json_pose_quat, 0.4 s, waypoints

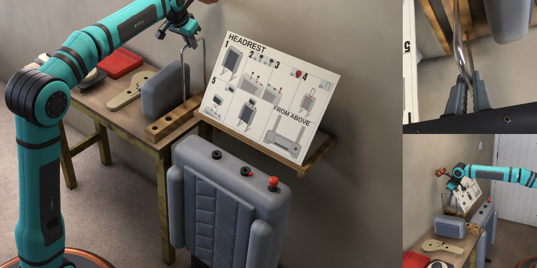R 772 320 1062, 43 8 -90, -30 95 -5, 10. Camera 27 -893 1864, 42 64 -65, 84 -54 1
{"arm": {"position": [0.772, 0.320, 1.062], "rotation": [0.226, -0.154, 0.962, 0.008], "gripper": 0.010}}

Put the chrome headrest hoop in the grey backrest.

{"arm": {"position": [0.761, 0.309, 1.137], "rotation": [0.212, -0.192, 0.958, 0.015], "gripper": 0.000}}
